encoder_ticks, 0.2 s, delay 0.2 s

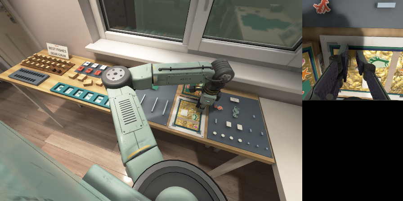R joints -56 92 87 117 -88 -90 21, 682 -12 24, 8 1 -100, -99 -15 -8, 16. Torso joints 578. Base. Camera 223 36 549, 56 30 -77, 46 -89 0
1406,3089,3037,3377,1043,1020,2287,16,578,0,0,2048

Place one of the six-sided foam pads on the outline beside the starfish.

1415,3105,3001,3402,1004,993,2252,21,578,0,0,2048
